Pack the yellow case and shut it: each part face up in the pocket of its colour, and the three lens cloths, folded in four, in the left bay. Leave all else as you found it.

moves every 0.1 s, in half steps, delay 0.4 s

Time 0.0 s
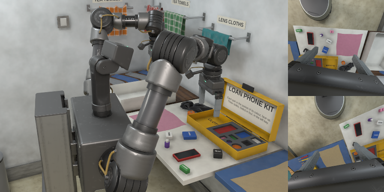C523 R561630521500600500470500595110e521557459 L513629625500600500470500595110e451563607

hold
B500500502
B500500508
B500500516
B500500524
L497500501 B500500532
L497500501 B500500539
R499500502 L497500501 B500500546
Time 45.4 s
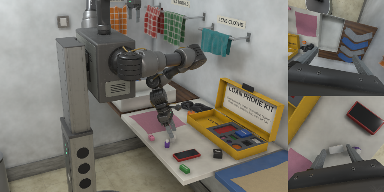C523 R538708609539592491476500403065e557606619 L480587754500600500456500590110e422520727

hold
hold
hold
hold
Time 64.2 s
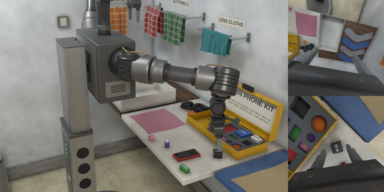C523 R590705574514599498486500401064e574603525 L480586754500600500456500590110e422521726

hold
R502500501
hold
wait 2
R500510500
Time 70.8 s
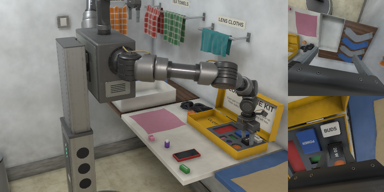C523 R628705587512599507545500411041e579604547 L480586754500600500456500590110e422521727

hold
hold
hold
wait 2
R500482500
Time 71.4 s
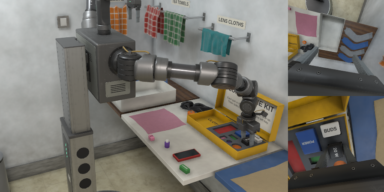C523 R628705587512599507546501411052e579604548 L480586754500600500456500590110e422521727

R498462499
R485446494
R470446488e496452463
R464462487e493464464 Le500500500
R466480488
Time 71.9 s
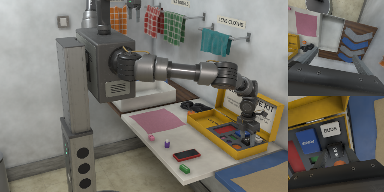C523 R628704587512599507546500411054e579604547 L480586754500600500456500590110e422521727

R478498490
R495496497
hold
hold
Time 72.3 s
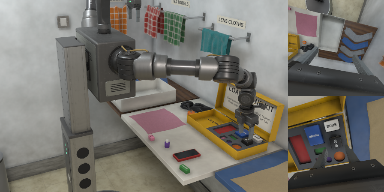C523 R623694586513599507545500411054e579595541 L480586754500600500456500590110e422520727

hold
R481500489499500502516
R462502478499498502500
R439504466498496503500
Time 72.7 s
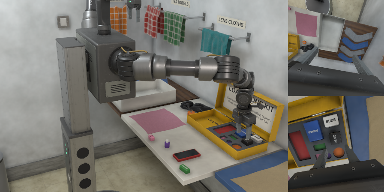C523 R620694584512599507545501411054e578595538 L480586754500600500456500590110e422521727

R424504460498496503500
R417504456497496505500
R415502455497494505500
R415504455497494505500
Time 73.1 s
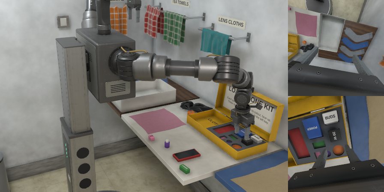C523 R617694583512599506546500411064e577595535 L480587754500600500456500590110e422521727

R416504453497494505500
R416504453497496505500e472516443
R416502453497496505500e471512442
R415504455497494505500e470510447
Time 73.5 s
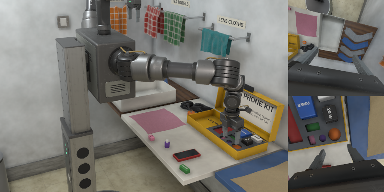C523 R601695574509599505549500413070e573594523 L480586754500600500456500590110e422521727

R417502456497494505500e473504455
R415506455496494507500e472506457
R417504456497496505500
R415510455497496505500
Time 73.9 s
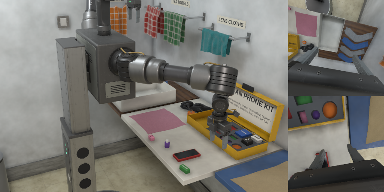C523 R584696564506600503552500414070e568596511 L480587754500600500456500590110e422521726

R418516454497496505500
R423530457
R432540462499498502500
R448540471
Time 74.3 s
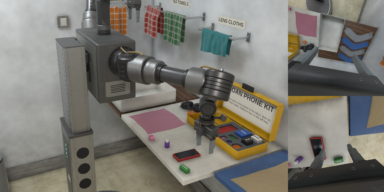C523 R567696555502600501555500417070e562598501 L480586754500600500456500590110e422521727

R465532480
R483518490
hold
hold
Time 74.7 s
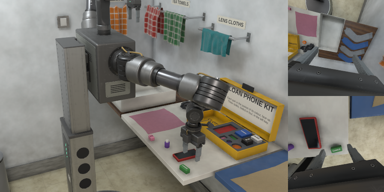C523 R551702547500600500557500418070e556602494 L480586753500600500456500590110e422521727

hold
R500510500e497512498
R500522500e498518499
R499536502e501528503
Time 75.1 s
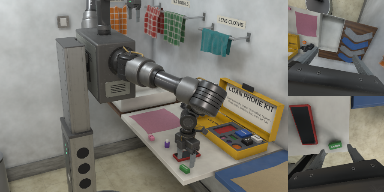C523 R546706544500600500557500418070e553605492 L480586754500600500456500590110e422521727

R501542503
R499538502
R500526500
R497514501
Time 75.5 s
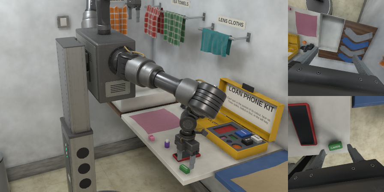C523 R546709544500600500557500418070e553607491 L480586754500600500456500590110e422520727

hold
hold
R500498500
hold
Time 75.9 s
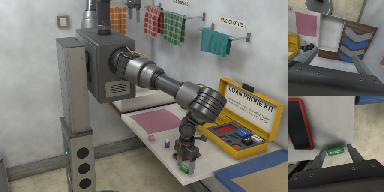C523 R547716544500600500557500418070e554612493 L480586754500600500456500590110e422521727

R500500500500500500493
R500500500
hold
R500500500500500500493
hold
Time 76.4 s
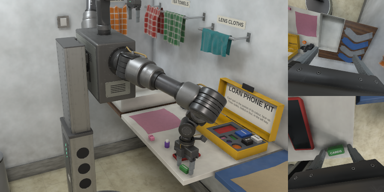C523 R546716544500600500557500418070e554612493 L480586754500600500456500590110e422521727

R500500500500500500493
hold
R500500500500500500493
hold
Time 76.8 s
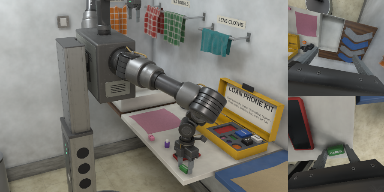C523 R546716544500600500557500418056e554612493 L480586754500600500456500590110e422521727

hold
hold
hold
hold
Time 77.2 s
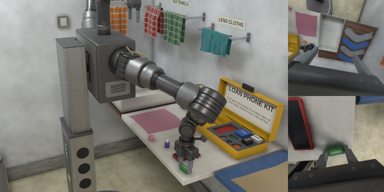C523 R546716544500600500557500418049e554612493 L480586754500600500456500590110e422521727

hold
R500482500
R500462500
R500440500
R503428504
R515428513
R529440526499502502500
R546462540499504502500e537476537
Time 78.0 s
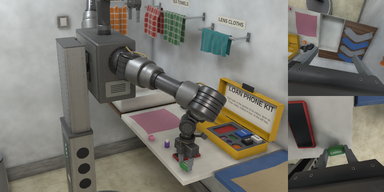C523 R546711544500600500557500418049e553610492 L480586754500600500456500590110e422521727

R558484548500504500500e544482552
R562496553500504500500
R562498553500506500500
R562498553
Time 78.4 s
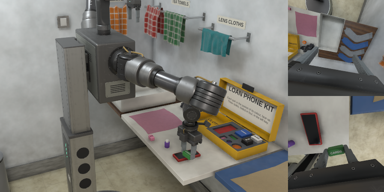C523 R550698548500600500556500417049e554604492 L480586753500600500456500590110e422521727

R562500553501504498500
R560500552501504498500
R562500553500506500500
R562500553500506500500
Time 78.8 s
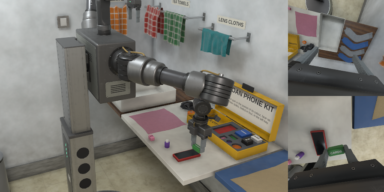C523 R563697558500600500553500415049e563602502 L480586754500600500456500590110e422521727

R562500553e526494556
R560500552501504498500e525494558
R560498552501506498500e524498559
R562498553e521498560
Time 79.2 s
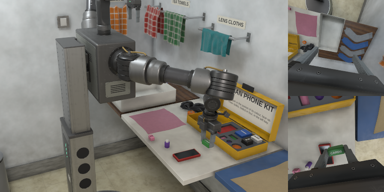C523 R575697569499600500550500414049e569602514 L480586754500600500456500590110e422521727

R562500553500504500500
R563502551500504500500
R563500551
R564502550
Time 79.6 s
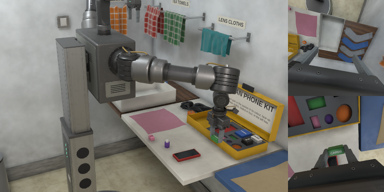C523 R588697580500600500547501412049e575601526 L480586754500600500456500590110e422521727

R564504550
R562510549
R556516543
R537526528
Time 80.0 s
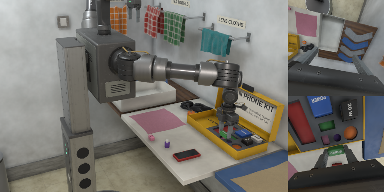C523 R601697591499600500546501411049e578601539 L480586754500600500456500590110e422521727

R518528513
R503520502
hold
R498500499
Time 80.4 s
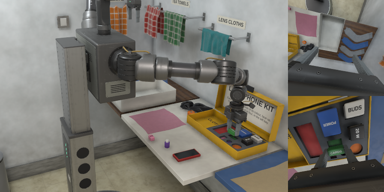C523 R613699600499600500546501411049e580603554 L480586754500600500456500590110e422521727

hold
R500500500
hold
hold
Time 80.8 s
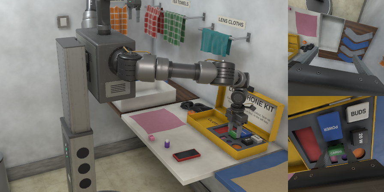C523 R614703601500600501546501411049e580606558 L480586753500600500456500590110e422521727

R498502499
R498504499
R500506500
R501508498
R500508500
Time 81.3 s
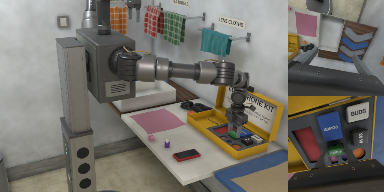C523 R614703601500600501546501411049e580606558 L480586754500600500456500590110e422521727

R500508500
R500506500
R498506499
hold
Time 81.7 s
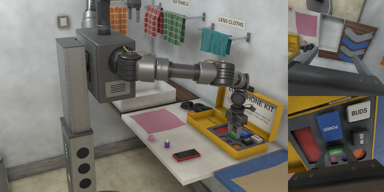C523 R614704601500600500546501411049e580607558 L480586754500600500456500590110e422521727

hold
hold
R500500500500502500511
hold
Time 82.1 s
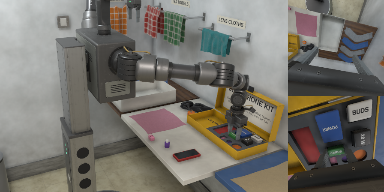C523 R614706601500600500546501411049e580608559 L480586754500600500456500590110e422521727

hold
R500498500
hold
hold
hold
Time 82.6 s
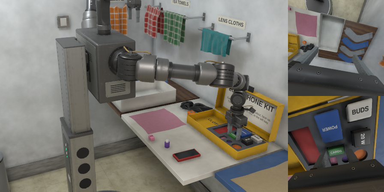C523 R614706601500600500545501411059e580608559 L480586754500600500456500590110e422521727

hold
R500484500
R499466502
R489450508
R473450515
R467462518
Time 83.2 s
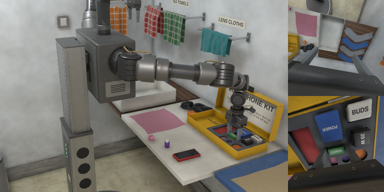C523 R614705601500600500545500411060e580608559 L480586754500600500456500590110e422521727

R470482517
R483494509
R494500503
hold
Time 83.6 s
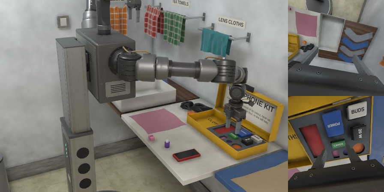C523 R611696603500600501545501411060e580603556 L480586754500600500456500590110e422521727

hold
hold
R489498519501496498506
R480498539502492497500e502490524
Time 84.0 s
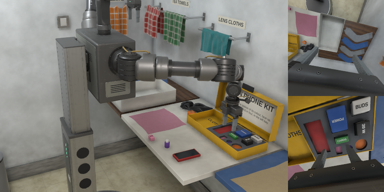C523 R608695605500600500545500411060e580602556 L480586754500600500456500590110e422521727

R469498563503488495500e500494537
R461496577504488493500
R456496586506486494500
R457496584506486494500
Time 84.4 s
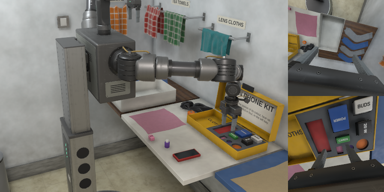C523 R606695607500600501546501411060e580602556 L480586753500600500456500590110e422521727

R458496582506486494500
R457496584506486494500
R456496586506486494500
R457496584506486494500
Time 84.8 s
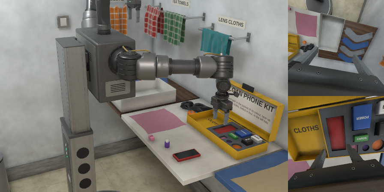C523 R599694622504600504554501416066e580601565 L480586754500600500456500590110e422520727

R457496584506486494500
R458496582506486494500
R457496584506486494500e478496563
R457496584506486494500
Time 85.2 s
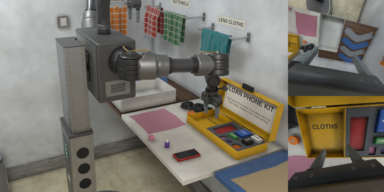C523 R590693640508599508562501422066e578602576 L480586754500600500456500590110e422520727

R457494584506486494500
R457496584506486494500
R460506583506484494500
R467520580506486494500
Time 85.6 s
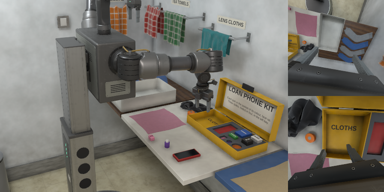C523 R581693657511598513570502429066e574602589 L480586754500600500456500590110e422520727

R480542572503492495500
R493560558
R501558539
R502544524
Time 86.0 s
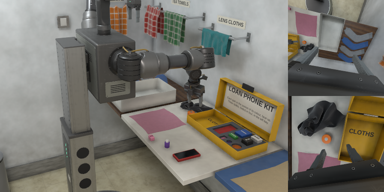C523 R573693674514597518577501437066e568603603 L480586754500600500456500590110e422521727

R503524511
hold
hold
hold
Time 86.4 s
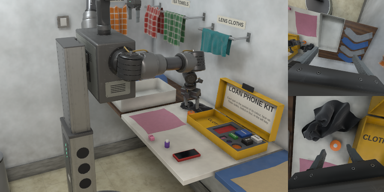C523 R571704685515597519579500438066e559611615 L480587754500600500456500590110e422521727

hold
R500510500
R500522500
R498538499
R500542500
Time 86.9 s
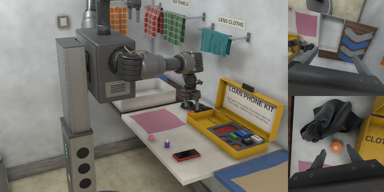C523 R571706686515597519579500438066e557613617 L480586754500600500456500590110e422521727

R500538500
R500528500
hold
R498504499
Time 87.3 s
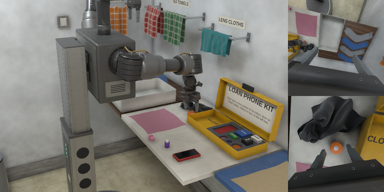C523 R571710686515597519579500438066e556616618 L480586754500600500456500590110e422521727

hold
hold
hold
R500500500500500500493
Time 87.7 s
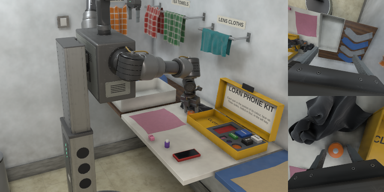C523 R571716686515597519579500438066e554620619 L480586754500600500456500590110e422521727

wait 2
R500500500500500500493
hold
R500500500500500500493
hold
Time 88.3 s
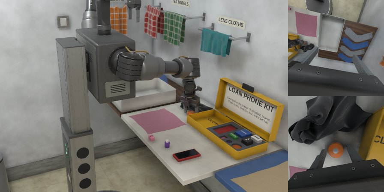C523 R571716686515597519579500438061e554620618 L480586754500600500456500590110e422521727

R500498500500500500493
hold
hold
R498500499500500500493
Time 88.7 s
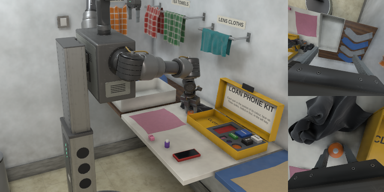C523 R571716686515597519579500438047e554620619 L480586754500600500456500590110e422521727

hold
hold
hold
R500482500
R500460500
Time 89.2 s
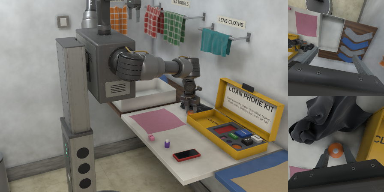C523 R571716686515597519579500438044e554620619 L480586754500600500456500590110e422521727

R502436501
R502426497
R505422487
R509430471500502500500
R518450448500508500500
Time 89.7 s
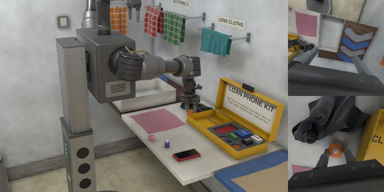C523 R571712686515597519579500438044e556618618 L480586754500600500456500590110e422521727

R523474430501512503500e544474438
R529492420501512503500
R530498418500510500500
R527502419500512500500
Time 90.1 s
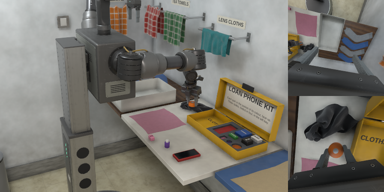C523 R572697683516597519578500438044e561607613 L480586754500600500456500590110e422521727

R526500421500512500500
R528500422499512502500
R527500419497512501500
R527500419498510499500
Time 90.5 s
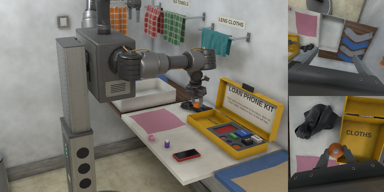C523 R577694668516597518573501432044e570604599 L480586754500600500456500590110e422520727

R527500419500510500500
R529500420500512500500
R528500422500512500500
R528500422500512500500e509490431
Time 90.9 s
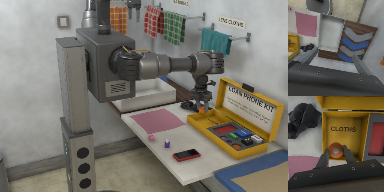C523 R583694652518597517567501426044e576603585 L480586754500600500456500590110e422520727

R526500421500512500500
R527500419500512500500
R527500419499512502500
R529500420499512502500
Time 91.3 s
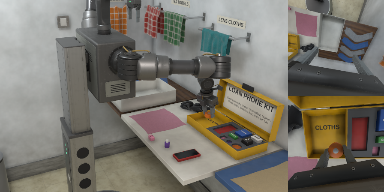C523 R589694636519597515561500421044e579603569 L480586754500600500456500590110e422520727

R529498420500510500500
R528500422500510500500
R531500421500512500500
R532502422
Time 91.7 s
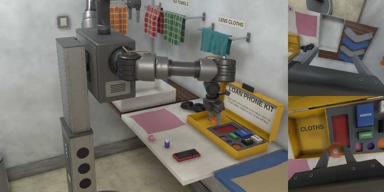C523 R594694619520597513554501416044e580602554 L480586754500600500456500590110e422520727

R536502424498504499500
R538502425498502499500e486492444
R540504429e485494446
R538516432e485502453
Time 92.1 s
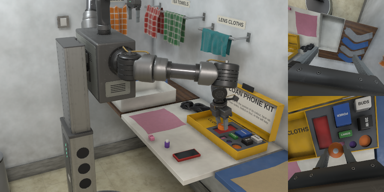C523 R600694603521597512547501412044e578602540 L480586754500600500456500590110e422520727

R532530442
R521536463
R508536486
R500522500
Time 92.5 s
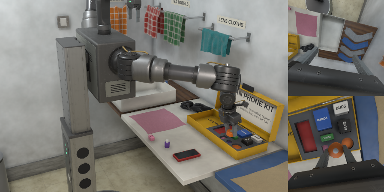C523 R608695588521597511545500411044e575601528 L480586754500600500456500590110e422520727

R499508502
hold
hold
hold
